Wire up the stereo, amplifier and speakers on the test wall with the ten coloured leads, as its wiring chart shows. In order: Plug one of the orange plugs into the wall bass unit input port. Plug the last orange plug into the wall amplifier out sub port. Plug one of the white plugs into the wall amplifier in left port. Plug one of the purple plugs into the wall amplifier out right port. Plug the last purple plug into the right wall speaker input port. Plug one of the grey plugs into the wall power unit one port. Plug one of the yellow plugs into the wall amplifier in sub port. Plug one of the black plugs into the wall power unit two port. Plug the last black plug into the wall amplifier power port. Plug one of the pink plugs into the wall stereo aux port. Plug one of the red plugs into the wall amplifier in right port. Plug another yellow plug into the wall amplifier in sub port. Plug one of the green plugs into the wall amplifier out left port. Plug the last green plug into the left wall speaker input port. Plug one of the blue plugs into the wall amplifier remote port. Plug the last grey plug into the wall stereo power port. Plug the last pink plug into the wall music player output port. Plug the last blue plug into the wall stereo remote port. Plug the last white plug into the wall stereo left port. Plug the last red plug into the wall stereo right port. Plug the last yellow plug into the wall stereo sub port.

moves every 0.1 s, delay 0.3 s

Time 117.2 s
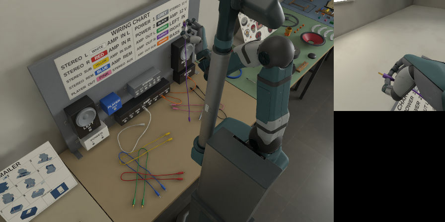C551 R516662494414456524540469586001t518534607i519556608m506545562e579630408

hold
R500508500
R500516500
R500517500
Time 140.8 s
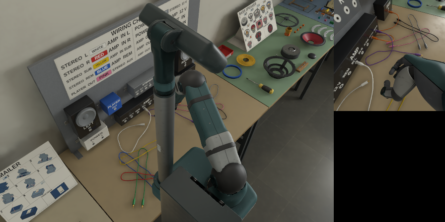C551 R489806490436577500564554555011t518529607i517566608m507544574e523678426

R543503502515490494500
R549504502516490492500
R553505503518490489500
R553505503518490487500
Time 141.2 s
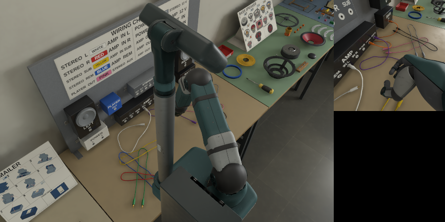C551 R501807491439579504559542569011t518529607i517566608m507544574e530676428

R550505502516491486500
R545505501514493486500
R539509501512496488500
R533514502509498490500
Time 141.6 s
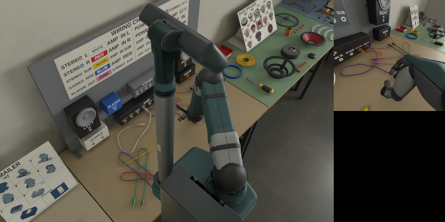C551 R524809493451585517551513585011t518529607i517566608m507544574e541678431

R525520502505500494500
R517523501502502498500
R511521500
R508517500500502500500
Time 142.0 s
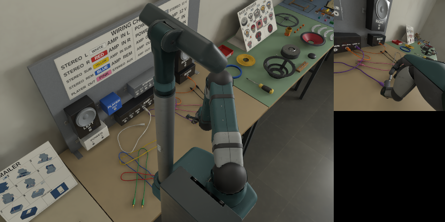C551 R541813494465589529544488589011t517529607i517566608m507544574e550685434

R507512500
R505507500
R503504500
hold
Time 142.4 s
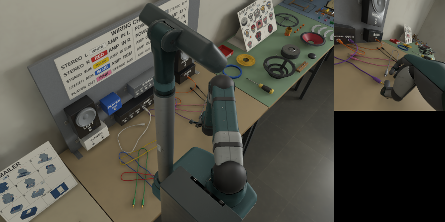C551 R546822494467589531546486588011t517529607i517566608m507544574e553694437

hold
hold
R494504506500500501500
R487509512500499502500
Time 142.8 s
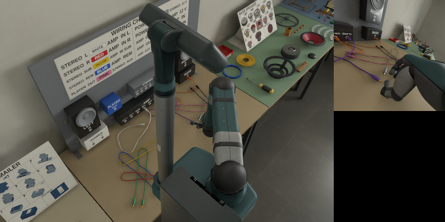C551 R548824494468589532546486587011t517529607i517566608m507544574e554696437

R483512516500499502500
R482512517500499503500
R486513512500499502500
R492514507
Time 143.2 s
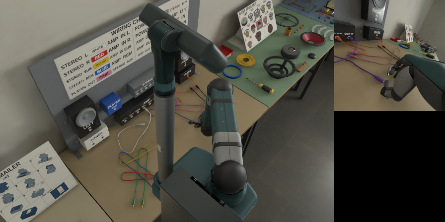C551 R544827498466589531546487588011t517529607i517566608m507544574e552698438

R497513503
R499510500
R500505499
R500503499500500500500
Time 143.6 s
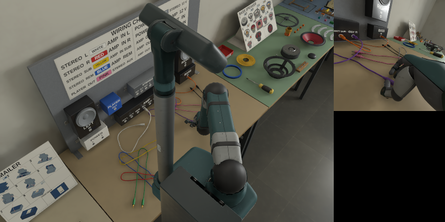C551 R539833502463588530545488589011t517529607i517566608m507544574e549706438

hold
Rt499504501i500495500
hold
Ri500495500
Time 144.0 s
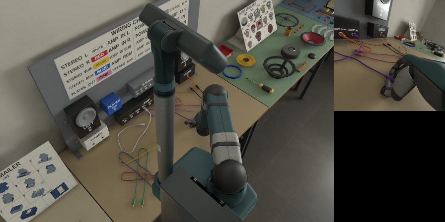C551 R539834502463588531545488589010t518530605i517566608m507544574e549708439

Ri500495500
Ri500495500
Rt499497501i501495500
Rt499498500i500499499
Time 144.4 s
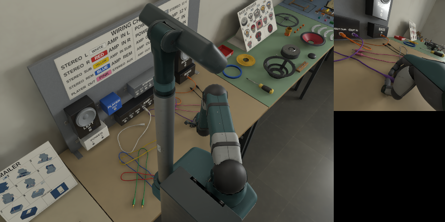C551 R539834502463588531545488589004t518533606i518560608m507544574e549708439

Rt499499500m500500498
R500502500499499498500t499501500i500499499m500500497
R500501500497496495500m500500497
R500501500496494493500m500500497
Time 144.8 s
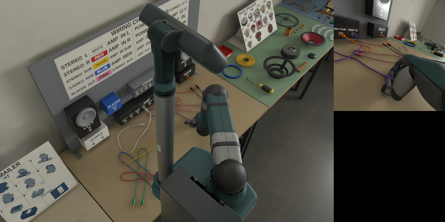C551 R539835503463588531545488589002t518533605i518557608m507544574e549708439

R500501500496492492500
R500501500496492491500
R500501500496492491500
R500501500496491491500
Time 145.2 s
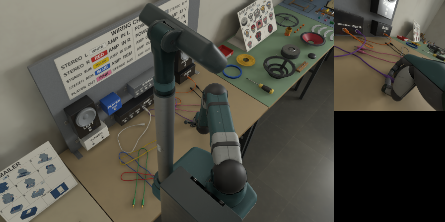C551 R539835503468592524538489592001t519534605i518557608m507544570e549707439

R500501499497491491500
R500501499497490491500
R500501500497490491500
R500501500498490491500
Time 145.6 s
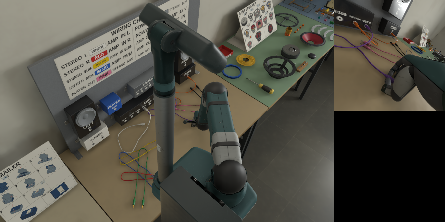C551 R539835502478596516524490596001t518534605i518557608m507544570e548704438

R500500500498489491500
R500500500498489490500
R500500500499489490500
R500500500500489491500
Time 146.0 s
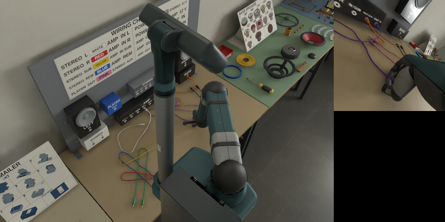C551 R540835502490599510508491599001t518534605i518557608m507544570e548703438

R499500500500489491500
R499500500500489491500
R500501500501488491500
R500501500501488490500
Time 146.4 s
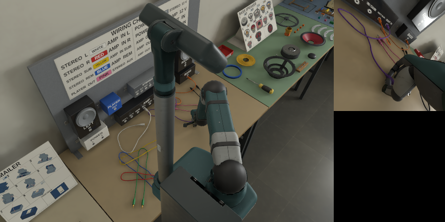C551 R540835502503600508490492599002t518534606i518557608m507544570e547702438

R499500500501489491500
R499500500502489491500
R500501500503489491500
R500501499503489491500
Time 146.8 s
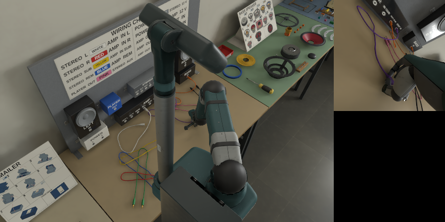C551 R541835502516598511472494596002t518534606i518557607m507544570e546702438

R500501499503490491500
R500501500503490492500
R500501500504490492500
R500501499504491492500
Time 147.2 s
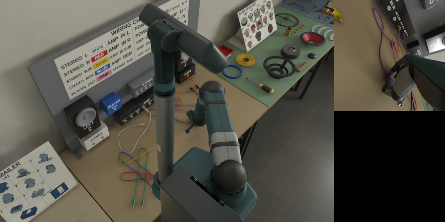C551 R541834503527595518456495589002t518534606i519557607m507544570e545702438

R500501499504491492500
R500501500505491492500t501501500
R501501500505492492500
R501501499505492492500
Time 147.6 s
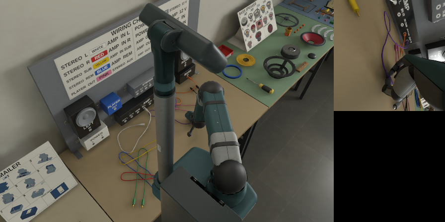C551 R541834503535589528443497582002t518534606i519557607m507544570e544703438

R500501499506493492500
R500502499506493493500
R500502500506494493500
R500502500506494493500
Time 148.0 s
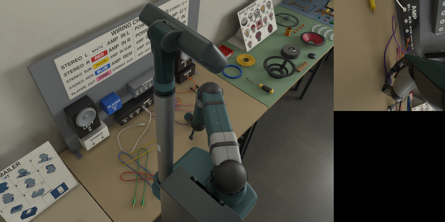C551 R541834503542582540433498574002t518534606i518557608m507544570e544704438

R500502500506494493500
R501501500505496495500
R501501500503498498500
hold
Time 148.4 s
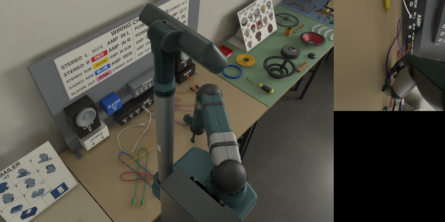C551 R541833504545573551426500567001t518534606i518557608m507544570e543707438

hold
R501501500500500500500
Rt501503499i501496499
Rt501507497i501493497m500500499
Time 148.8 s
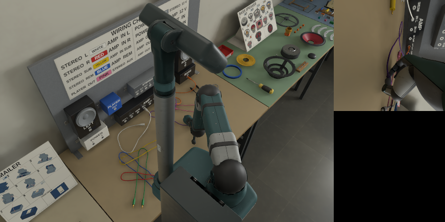C551 R541833504546570555424500565002t518534606i518558608m507544570e543708438

Rt501511495i502489495m500500497
R500498500
R500495500t501512494i502489494m500500497
R500492500t501509495i502491495m500500497
R501489499t501506497i501495497
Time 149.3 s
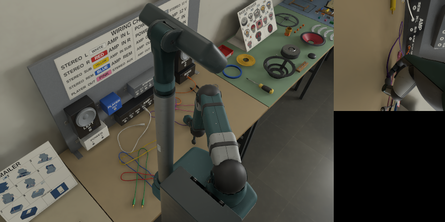C551 R541833504546569555423500564001t518534606i518557608m507544568e543708438

R501485500i501495498m500501497
R500484500
R500484501
R501485500
